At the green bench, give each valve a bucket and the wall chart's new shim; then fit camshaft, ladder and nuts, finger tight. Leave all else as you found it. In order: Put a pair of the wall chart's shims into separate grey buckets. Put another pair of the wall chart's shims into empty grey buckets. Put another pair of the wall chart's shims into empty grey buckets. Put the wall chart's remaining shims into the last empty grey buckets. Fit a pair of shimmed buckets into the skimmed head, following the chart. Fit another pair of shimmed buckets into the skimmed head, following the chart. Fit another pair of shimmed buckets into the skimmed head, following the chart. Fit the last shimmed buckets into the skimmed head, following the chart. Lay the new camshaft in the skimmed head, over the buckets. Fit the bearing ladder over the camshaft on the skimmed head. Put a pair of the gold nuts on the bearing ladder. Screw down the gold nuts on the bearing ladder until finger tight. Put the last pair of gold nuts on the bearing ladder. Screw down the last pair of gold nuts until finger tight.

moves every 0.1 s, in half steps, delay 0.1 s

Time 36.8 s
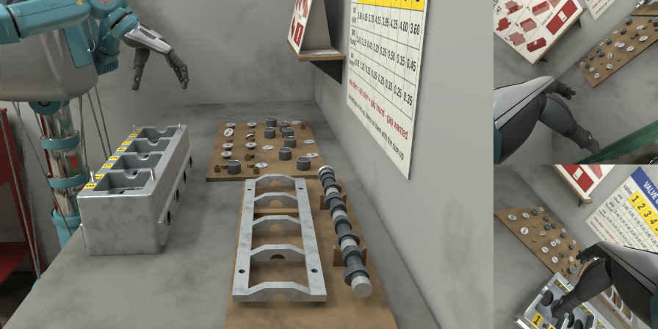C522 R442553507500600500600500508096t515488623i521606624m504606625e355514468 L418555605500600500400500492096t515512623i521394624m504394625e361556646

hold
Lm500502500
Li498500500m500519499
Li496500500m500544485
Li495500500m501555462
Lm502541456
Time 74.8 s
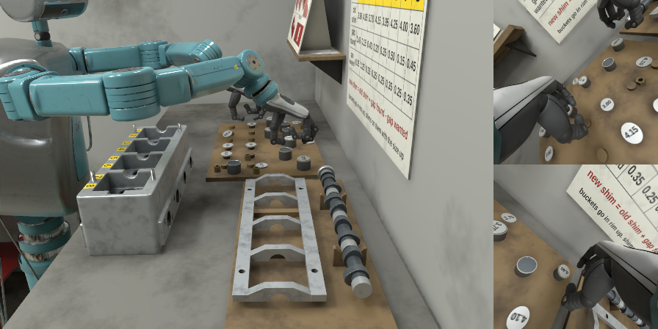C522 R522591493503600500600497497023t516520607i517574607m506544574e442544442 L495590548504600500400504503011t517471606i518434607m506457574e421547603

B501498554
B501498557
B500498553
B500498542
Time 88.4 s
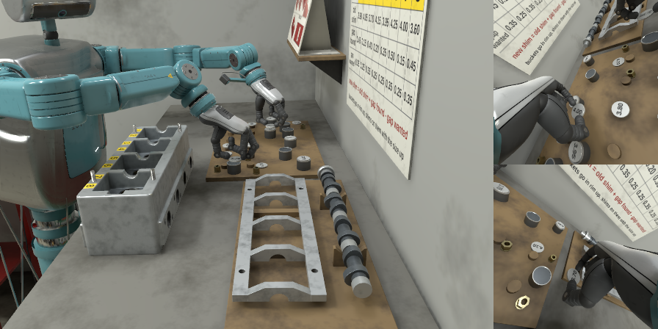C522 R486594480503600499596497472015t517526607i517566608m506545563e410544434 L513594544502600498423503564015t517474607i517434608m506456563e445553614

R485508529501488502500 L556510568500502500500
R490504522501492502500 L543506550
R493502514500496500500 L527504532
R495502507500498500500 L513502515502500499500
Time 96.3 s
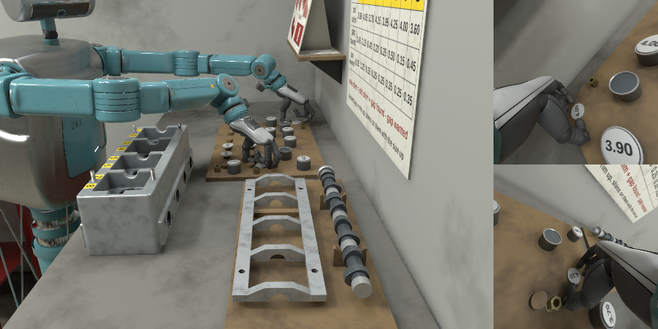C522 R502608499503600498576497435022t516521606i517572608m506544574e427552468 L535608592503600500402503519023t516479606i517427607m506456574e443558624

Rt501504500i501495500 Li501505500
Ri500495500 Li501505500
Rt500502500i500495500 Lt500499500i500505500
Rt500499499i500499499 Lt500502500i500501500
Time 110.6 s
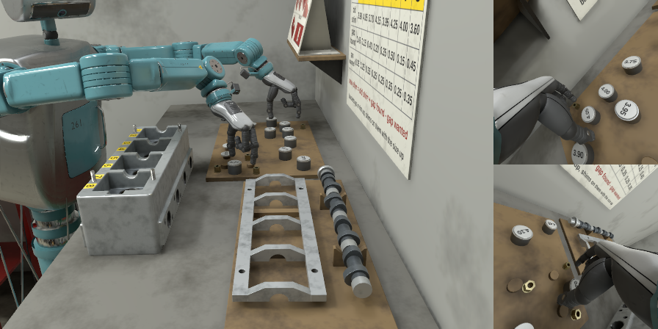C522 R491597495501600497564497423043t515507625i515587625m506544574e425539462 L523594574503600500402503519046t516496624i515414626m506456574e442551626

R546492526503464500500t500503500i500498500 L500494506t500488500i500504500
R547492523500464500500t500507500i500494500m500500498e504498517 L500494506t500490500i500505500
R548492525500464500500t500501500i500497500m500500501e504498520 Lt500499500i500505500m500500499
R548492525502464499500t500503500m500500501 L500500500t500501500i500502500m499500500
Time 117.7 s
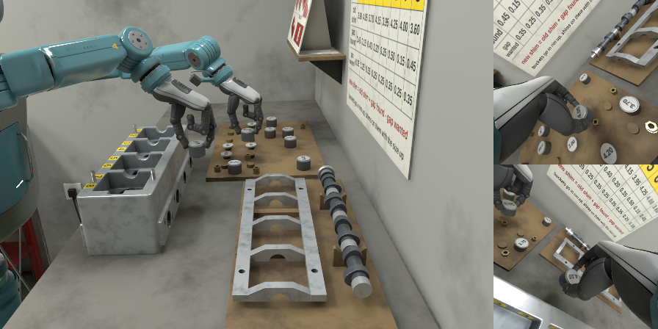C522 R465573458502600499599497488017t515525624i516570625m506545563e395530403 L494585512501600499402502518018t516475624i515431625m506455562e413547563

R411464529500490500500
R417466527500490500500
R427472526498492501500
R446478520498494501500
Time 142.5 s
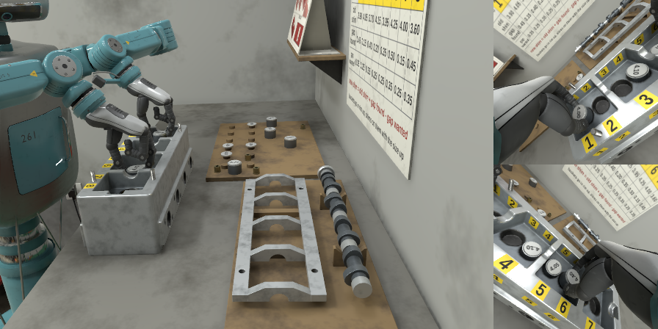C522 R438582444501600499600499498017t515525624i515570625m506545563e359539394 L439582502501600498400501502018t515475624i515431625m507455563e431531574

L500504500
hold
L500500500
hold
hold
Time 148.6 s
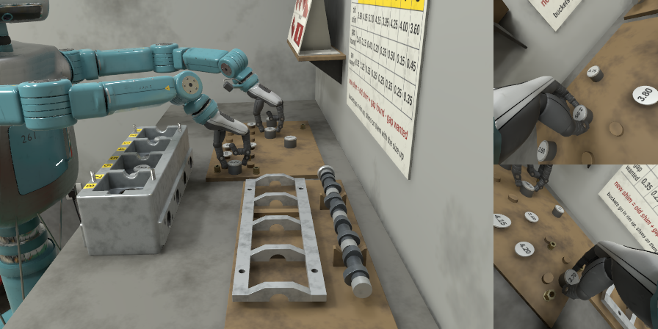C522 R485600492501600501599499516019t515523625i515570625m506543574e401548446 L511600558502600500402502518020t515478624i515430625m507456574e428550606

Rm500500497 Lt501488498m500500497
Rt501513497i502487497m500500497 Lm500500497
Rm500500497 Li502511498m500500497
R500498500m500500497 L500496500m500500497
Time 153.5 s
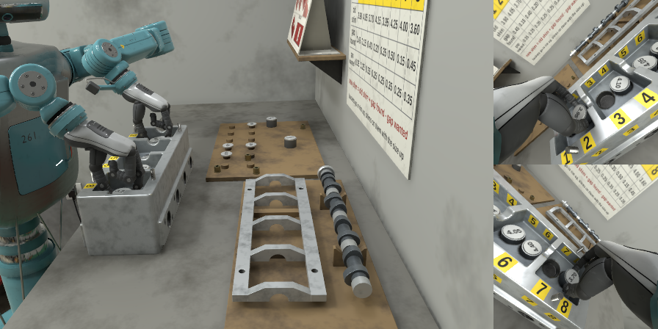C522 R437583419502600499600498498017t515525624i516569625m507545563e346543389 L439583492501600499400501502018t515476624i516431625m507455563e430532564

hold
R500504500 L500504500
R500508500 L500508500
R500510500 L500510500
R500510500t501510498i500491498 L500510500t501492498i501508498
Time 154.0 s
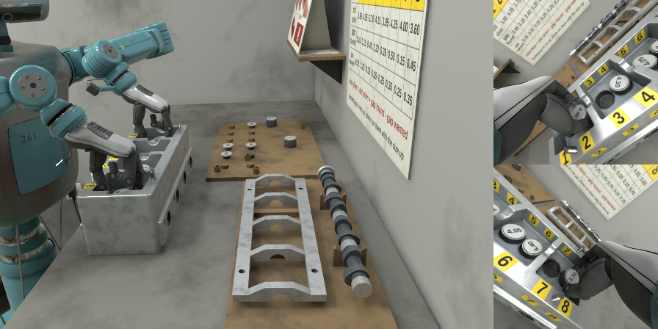C522 R437584419502600499600498498017t515525624i516569625m507545563e346544389 L439584492501600499400501502018t515476624i516431625m507455563e430532564

Rt500503499i500497499 Lt500497500i500503500
R500502500t500499500i500501500 Lt500501500i500499500
Rt500499500i501501500 Lt500501500i500499500
Rt500498500i501501500 Lt500502500i500499500
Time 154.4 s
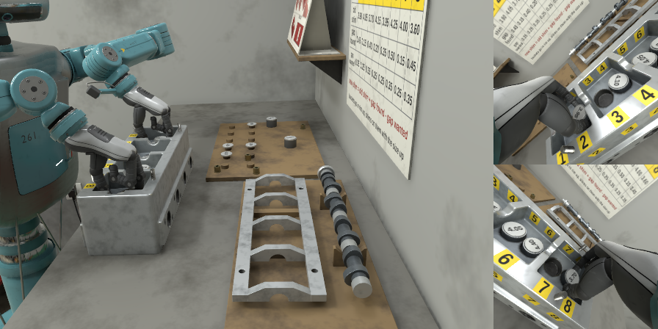C522 R437585419502600499600498498018t515524624i515571625m507545563e346544389 L439585492501600499400501502019t515476624i515430625m507455563e430533564

Rt500497500i500502500 Lt500502500i500498500
Rt500497500 Lt500502500
Rt500497500i500501500 Lt500502500
Ri500499500 Lt500503500
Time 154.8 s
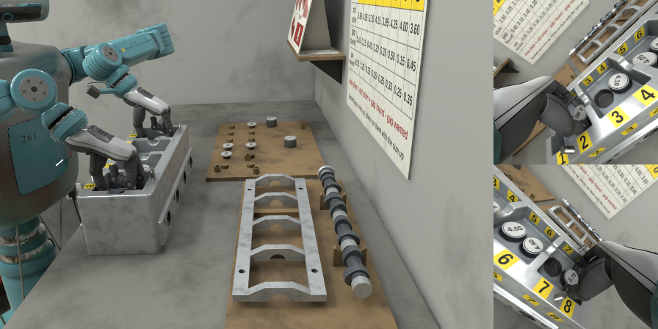C522 R437585419502600499600498498021t515523624i516573625m507545563e346544389 L439585492501600499400501502022t515478624i515428625m507455563e430533564

Rt500497500
Rt500496501
Lt500503500
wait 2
R497484500t500496500e498486501 L499482498
R498462501 L500458500t500504500i500500499
R501430502 L501428502t500502500
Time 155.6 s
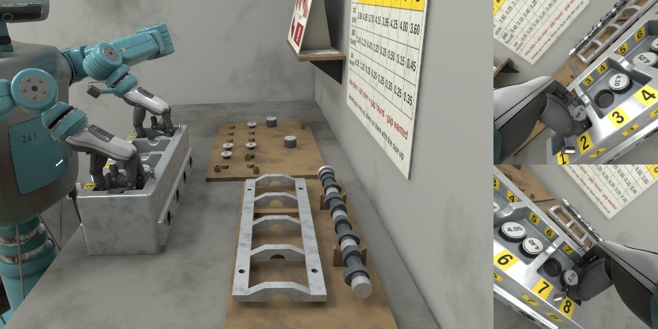C522 R437584419501600499600499498022t515521625i516572625m507545563e346543389 L439584492501600499400501502023t515479624i516428625m507455563e430532564

R511412501t500498500i500503500m500499503 L510412502502502499500t500502500i500497500m500501505
R539414503500502500500i500504500m500499507 L538414507502508499500m500501506
R568430508500506500500m500499508 L569432512500514500500i500497501m500500506
R591460511500508500500m500500506 L595462518500518500500m500500506e504496541
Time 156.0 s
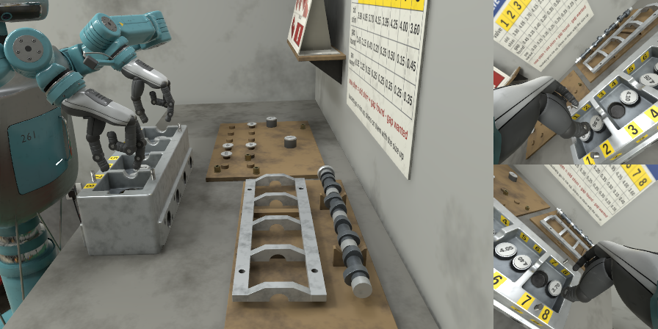C522 R441567420502600500600498497026t515517625i516574625m507544566e351537391 L442567492502600500400502505026t515482624i516426625m507456567e428525566

R605486512500508500500m500500505e590478552 L608488521500522500500m500500505e506506540
R611502512500508500500i499501500e591484562 L611500521500522500500m499500504
R610508511499510498500 L609506519499522498500
R596534510499508498500 L597532517499520498500m500500501
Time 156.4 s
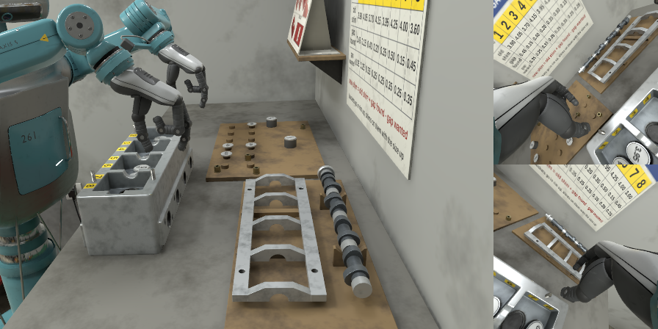C522 R462562422501600500600499491027t515517625i515576625m507543573e370532403 L464562496501600500402501519028t515482624i516424626m506456573e429526573

R577564507499506498500 L578562514499516498500
R547586502 L546586508
R518590500500502497500 L518592503
R503572500 L502574499502502499500
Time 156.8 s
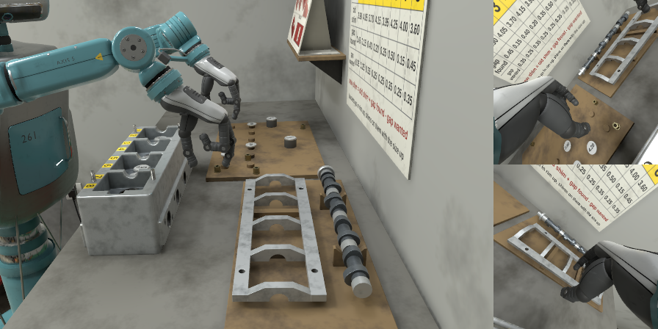C522 R478574424500600500599500487028t515517625i515576625m507543574e383537413 L481573499501600499405501530028t515482624i516424626m506456574e432535576

R500548500e496516493 L497548500e502518506
R500524500 L498524501
R499508498 L500508500
hold
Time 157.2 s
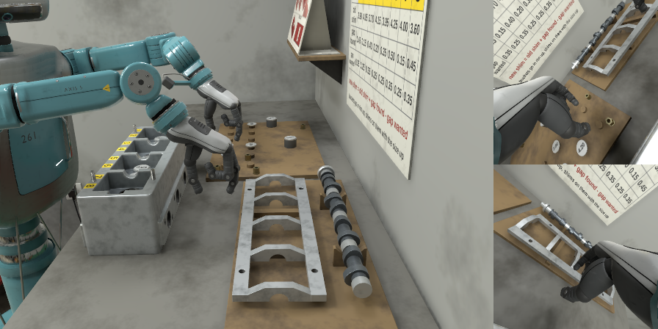C522 R479585424502600500599498487028t515517625i515576625m507543574e383542412 L481585499501600500405501531028t515482624i516424626m506456574e433540577

hold
hold
B501506502
B502517504
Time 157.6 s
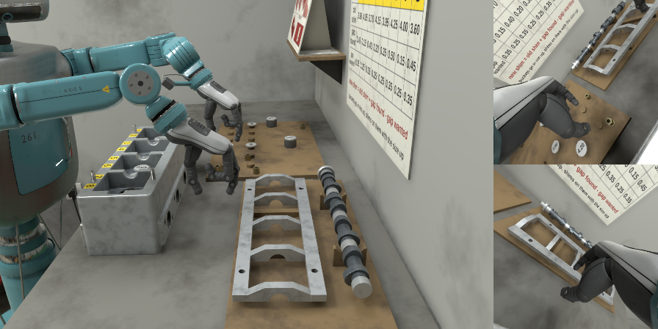C522 R479585424502600500599498487028t515517625i515576625m507543574e383542412 L481585499501600500405501531028t515482624i516424626m506456574e433540577

B502529507
R502498506498500501500 B503539509
B504548511
R501500502 B504555513
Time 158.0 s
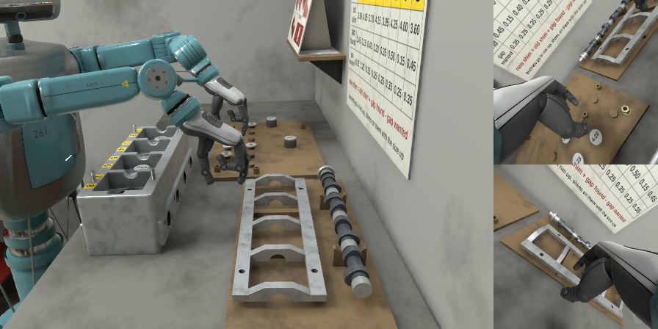C522 R484585438501600500599499489028t515517625i515576625m507543574e389542424 L485585513501600500404501529028t515482624i516424626m506456574e436540590

B504560514
B504563515
B504563515
B505561514
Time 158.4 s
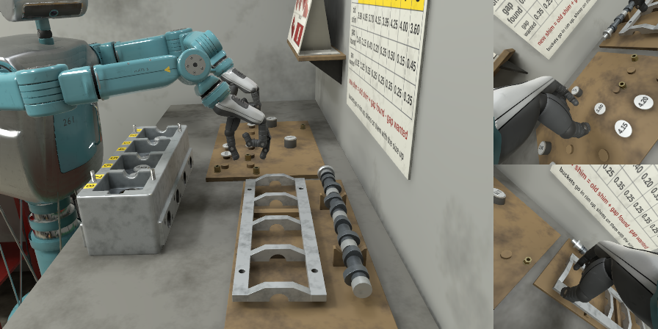C522 R497585471501600500600499493028t515517625i515576625m507543574e402542453 L494585546501600500403501525028t515482624i516424626m506456574e441540620

B505557513
B504551512
B503543511
B502533508
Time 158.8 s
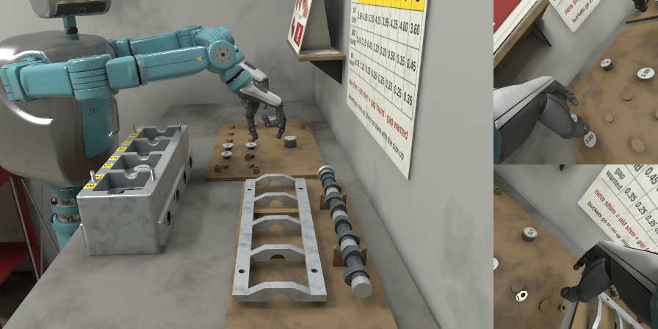C522 R507585503501600500600499497028t515517625i515576625m507543574e413542481 L502585578501600500402501521028t515482624i516424626m506456574e446540650

B501522505
L499500496500500500500 B501511503
hold
hold
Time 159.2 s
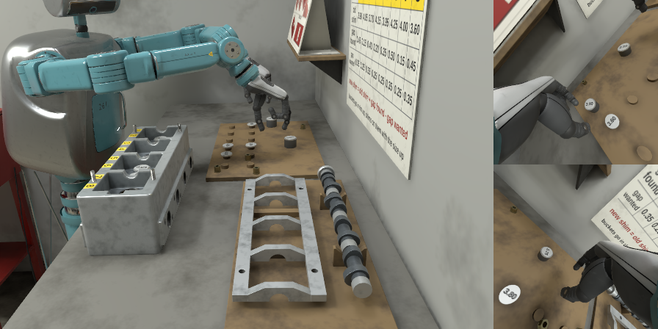C522 R511585517501600500600499499028t515517625i515576625m507543574e418542493 L504585592501600500402501519028t515482624i516424626m506456574e447540663

hold
hold
hold
hold
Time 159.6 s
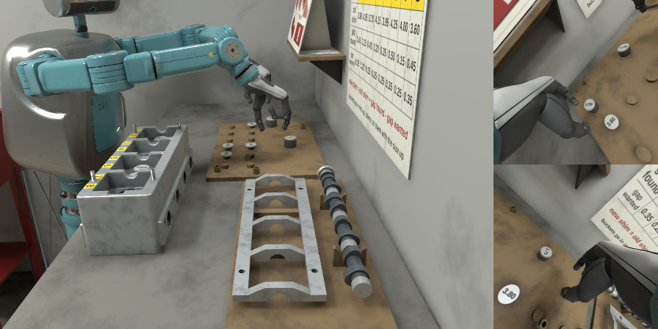C522 R511585516501600500600499499028t515517625i515576625m507543574e418542493 L504585591501600500402501519028t515482624i516424626m506456574e447540662

R501500502
R508504509 L507504499
R516510521 L514510498
R527518535 L520520496
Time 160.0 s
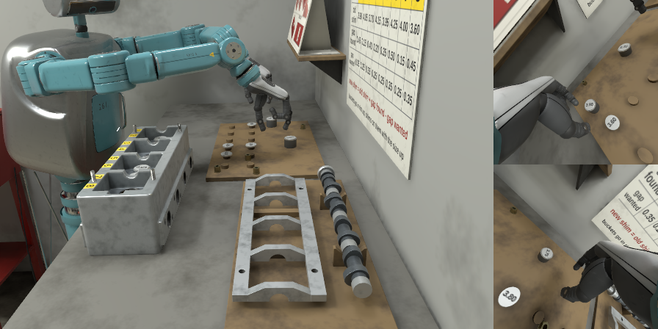C522 R512586518501600500600499499028t515517625i515576625m507543574e418542494 L505586591501600500402501519028t515482624i516424626m506456574e447540662

R536522548 L527524495
R540524553 L530524495
R536524548 L527522495
R527518537 L522516494
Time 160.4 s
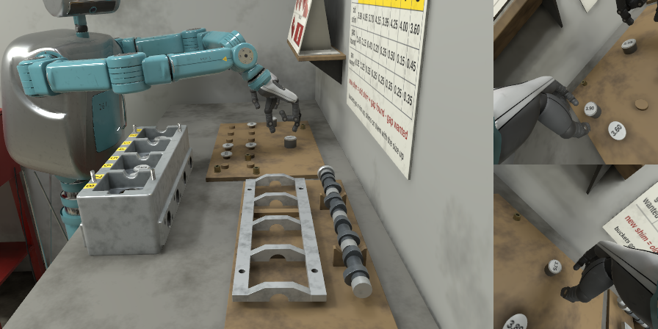C522 R520590528501600500600499499028t515517625i515576625m507543574e425545505 L511590590501600500402501519028t515482624i516424626m506456574e448543659

R518512524 L515510495
R509504511 L507506499499498498500
hold
R500500500 L500500500
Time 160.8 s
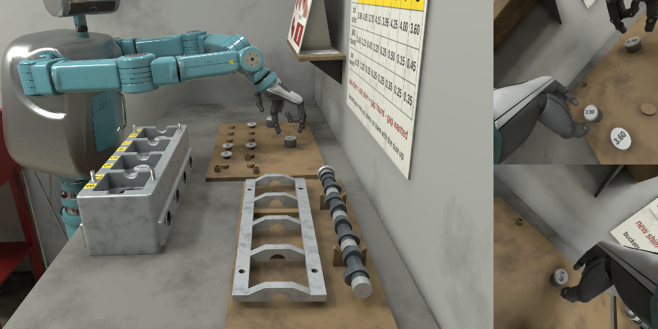C522 R523592532501600500600499499028t515517625i515576625m507543574e428546513 L513592590501600499402502518028t515482624i516424626m506456574e448545656

hold
hold
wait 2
R504510507 L501510492
R506520516 L501520483
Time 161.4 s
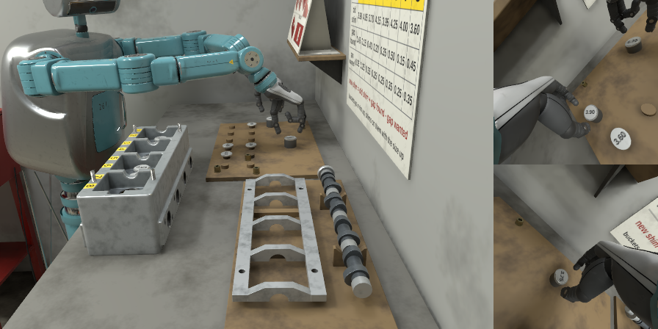C522 R523593532501600500600499499028t515517625i515576625m507543574e428547513 L513592590502600499402502518028t515482624i516424626m506456574e448545656

R506526516 L503526485
R505526509t500504500i500498500 L502524490t500498501i499503500
R502522506t500509500i500492500 L500524494t500492501i499509500
R500518503t500512500i500488500 L500520497t500495500i500506500
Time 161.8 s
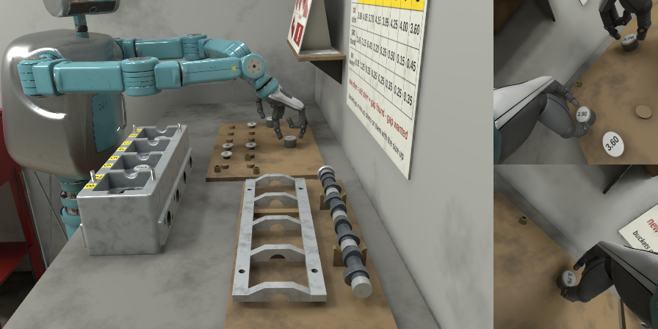C522 R524598535501600500600499499025t515519625i515575625m507543574e429549517 L514598587502600499402502518026t515481624i515426626m506456574e448548653

R500512500t500504499i501496500 L500510500t501494499i501506499
Rt500506498i501495498m500500497 L500504500t501490498i502509498m500500497
Rt501511497i502490497 Lt501486497i502513497
Rm500500497 Lt501487497m500500497
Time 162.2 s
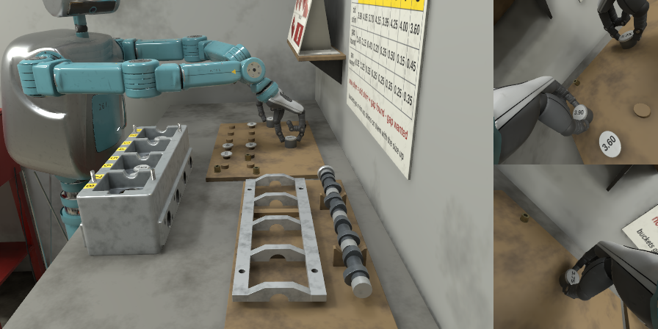C522 R524600535501600500600499499017t515524624i515570625m507543572e429550517 L514600587502600499402502518018t515476624i516431625m507456572e448549653

Rt501512498i501489498m500500497 Li501512497m500500497
Rm500500497 Lm500500497
R500496500i501488498m500500497 L500500500m500500497
R500482500m500500497 L500496500m500500497
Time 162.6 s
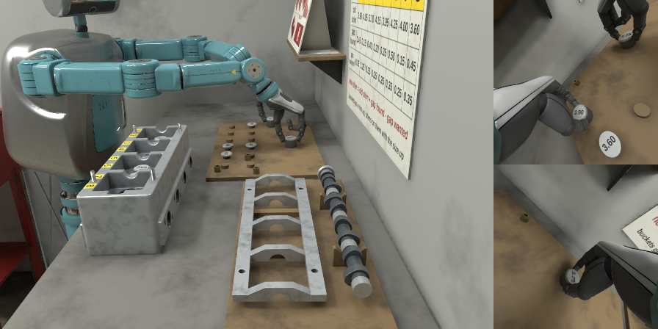C522 R524600535501600500600499499016t515525624i515570625m507543569e429550517 L514600586502600499402502518018t515476624i516431625m507456569e448549653

R502462499 L500492500
R500434500m500500497 L500486500m500500497
R497410500 L500484500
R492398497e494444500 L500482500
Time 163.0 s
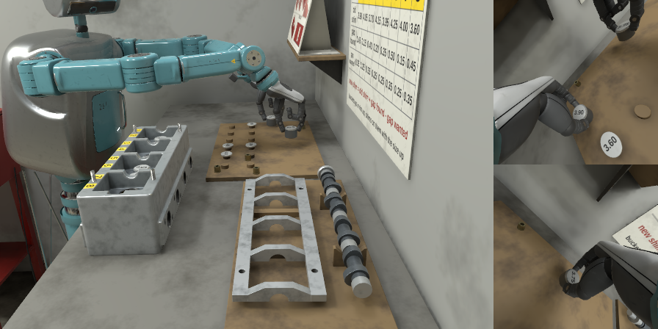C522 R524590535501600500600499499016t515525624i515570625m507543565e429547517 L514598586502600499402502518018t515476624i516431625m507456565e448549653

R482400489m500501498e489444481 L500484500m500499498e497486497
R458424470e473456436 L500488500
R434450454e455470396 L499492498
R416478443e438484379 L499494498
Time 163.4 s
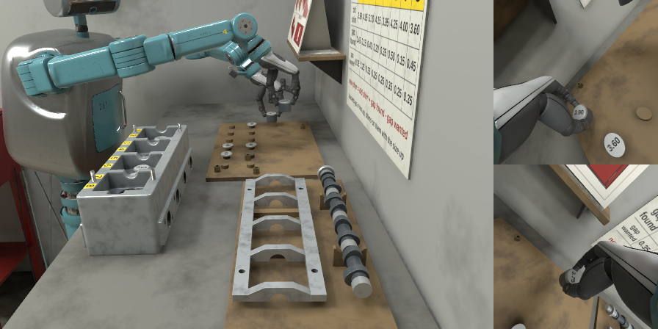C522 R518571531502600500600498499017t515525624i515569625m507544563e426536511 L514595587502600499402502518018t515476624i516431625m507455563e448546653

R409494441
R408502439
R409500441
R408500439 L500500500
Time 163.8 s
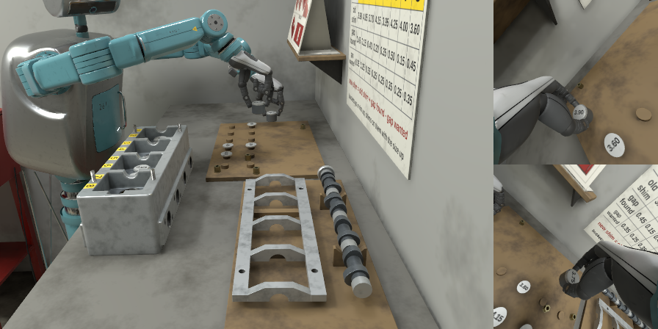C522 R499569518502600500600498499017t515525624i515569625m507544563e412534487 L514595586502600499402502518018t515476624i516431625m507455563e448546653

R408500439
R408502439e414510437
R408502439e409510444
R409500438e408510452
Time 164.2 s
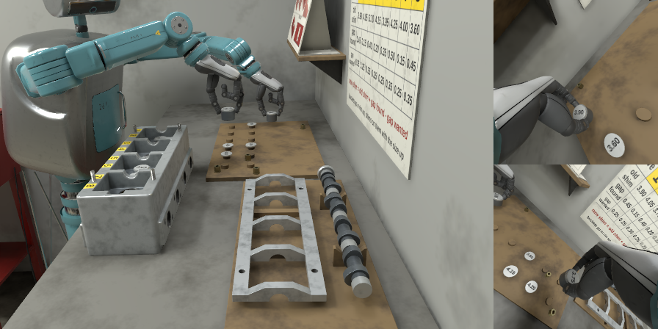C522 R480569505502600500600498499017t515525624i515569625m507544563e395537472 L514595586502600499402502518018t515476624i516431625m507455563e448546653

R409500438
R408500439
R409502441500502503500
R411500440
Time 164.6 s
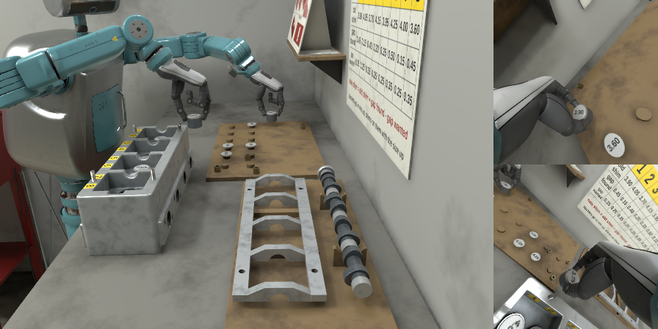C522 R460570492502600500600498499017t515525624i515569625m507544563e374540463 L514595586502600499402502518018t515476624i516431625m507455563e448546653

R411500440
R419506446
R432516455
R458530473
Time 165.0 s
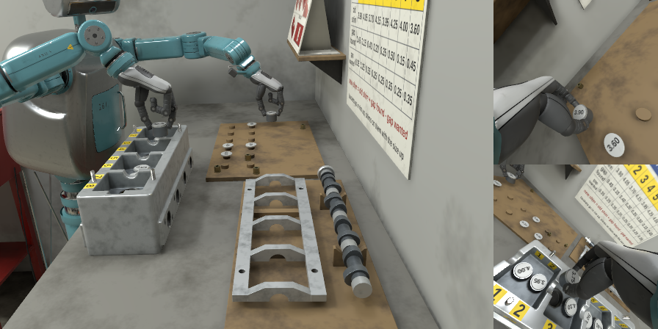C522 R442570480501600500600499498017t515525624i515569625m507544563e354546460 L514595586502600499402502518018t515476624i516431625m507455563e448546653

R484542490
R499542498
R503536500
R500522500
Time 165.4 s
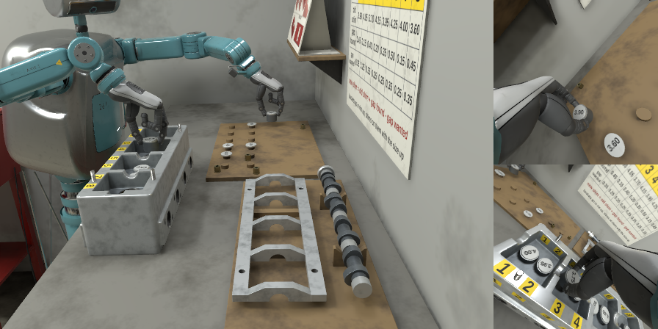C522 R439579478501600500600499498017t515525624i515569625m507544563e346549460 L514595586502600499402502518018t515476624i516431625m507455563e448546653

hold
hold
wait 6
R502502499
R502504499
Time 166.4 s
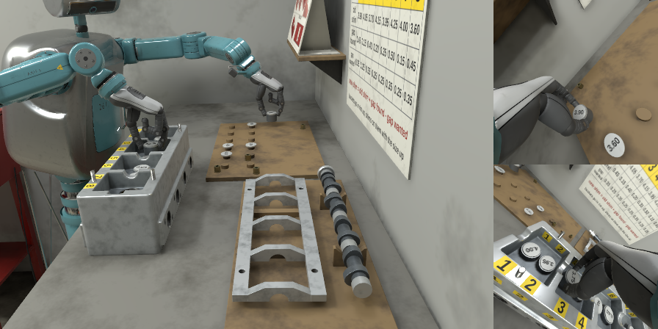C522 R439581478501600500600499498017t515525624i515569625m507544563e346549460 L514595586502600499402502518018t515476624i516431625m507455563e448546653

R500506500
R500506500
R500506500
R500506500
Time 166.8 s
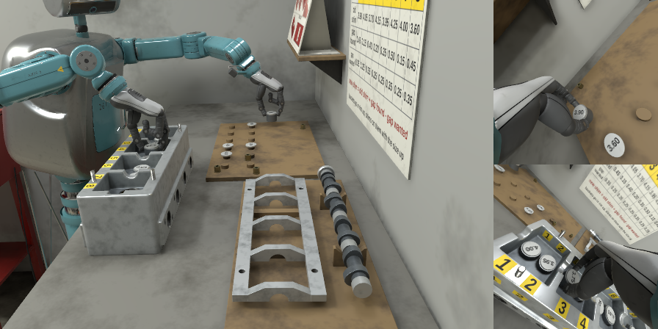C522 R439582478501600500600499498017t515525624i515569625m507544563e346550460 L514595586502600499402502518018t515476624i516431625m507455563e448546653

hold
R500504500
hold
hold
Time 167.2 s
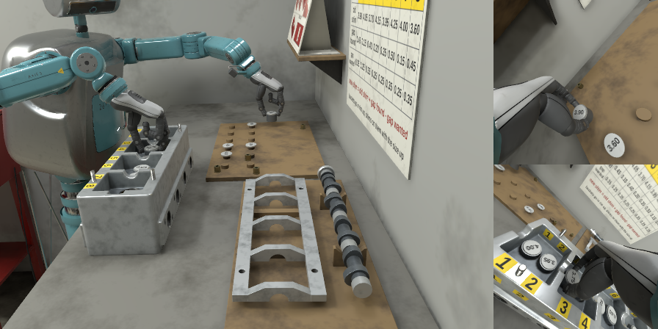C522 R439583478501600500600499498017t515525624i515569625m507544563e346550460 L514595586502600499402502518018t515476624i516431625m507455563e448546653

hold
hold
R500504500
R500508500 Lt502488498
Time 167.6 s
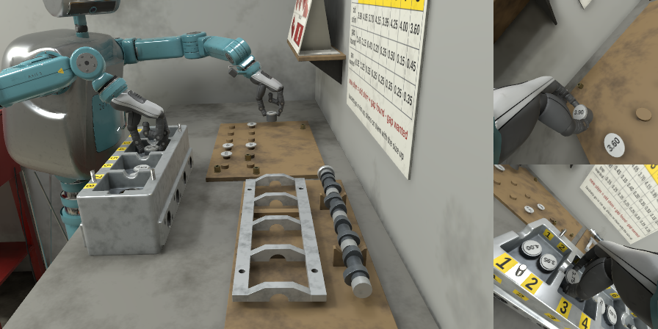C522 R439583478501600500600499498017t515525624i515569625m507544563e346550460 L514595586502600499402502518018t515476624i516431625m507455563e448546653

R500510500
R500510500t501509498i501491498
Rt500503499i500497499
R500502500t500499500i500501500
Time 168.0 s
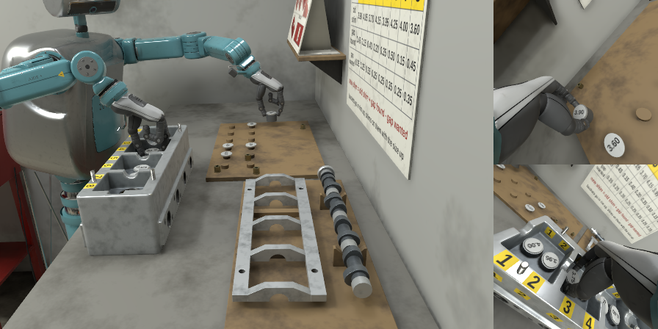C522 R439585478501600500600499498017t515525624i515569625m507544563e345550460 L514595586502600499402502518018t516476624i516431625m507455563e448546653

Rt500499500i500501500
Rt500498500i500502500
Rt500497500i500502500
Rt500496500i500503500
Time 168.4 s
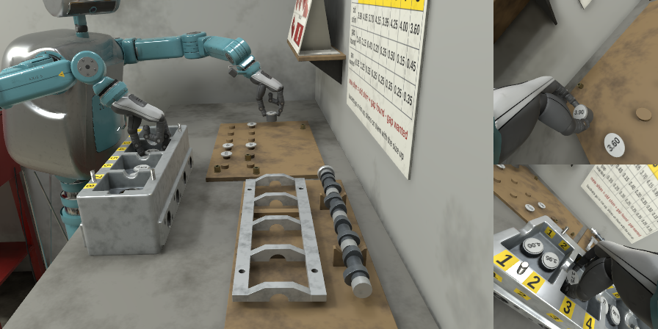C522 R439585478501600500600499498020t515523624i515572625m507544563e345550460 L514595586502600499402502518018t516476624i516431625m507455563e448546653

hold
Rt500497500
hold
Rt500496500i500503500
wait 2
R500488500t500495500i500504500 L496484495500498500500
R500472500t500495501 L491466492500496500500
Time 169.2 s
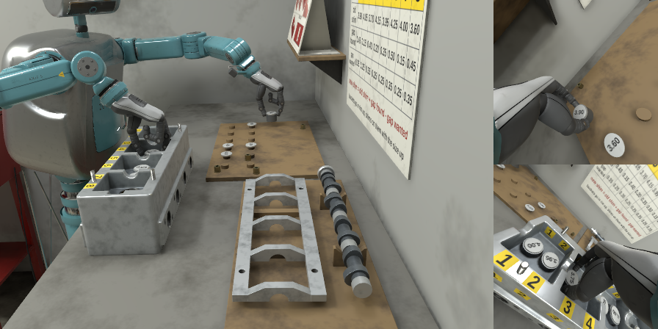C522 R439585478501600500600499498022t515522624i515572625m507544563e345550460 L514595586502600499402502518018t516476624i515431625m507455563e448546653

R500448500i500504500 L483442486500494500500
R500432500t500498500 L477426483500492500500
R504422499t500502500i500499500m500499505 L473412478500490500500
R511418498t500500499i500500501m500500506 L472410477501490502500e488446474
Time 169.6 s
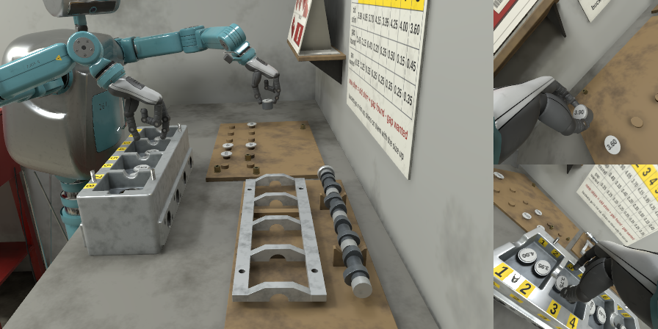C522 R439573478501600500600499498028t515517625i515576625m507544563e347549460 L510581583502600499401502513018t516476624i515431625m507455563e447541651

R529434496i500500501m500500506 L475412480501490502500t500487497e485446473
R546456495t500499500i500501500m500500506 L476422481500490500500e486454472
R543480495i500500499m500500505 L483442486500492500500
R530494495 L489462491
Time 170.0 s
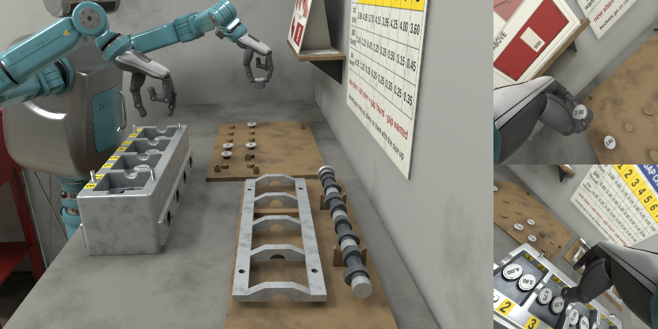C522 R446561477500600500600500498028t515517624i515576626m507544571e357545460 L504564579502600499400502505018t516476624i515431625m507455563e445530645

R516500497 L493480495
Rm499500501
hold
hold
hold
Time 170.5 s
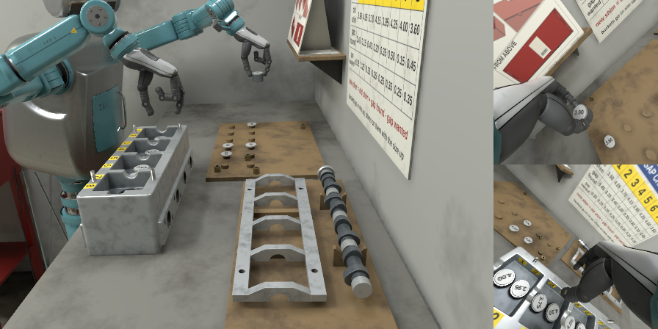C522 R449561476501600500600499498028t515517624i515576625m506544574e361543460 L503560578501600500400501505018t516476624i515431625m507455563e444527643

hold
B500498500
B498492499
B497485498
R497500497 B495477497
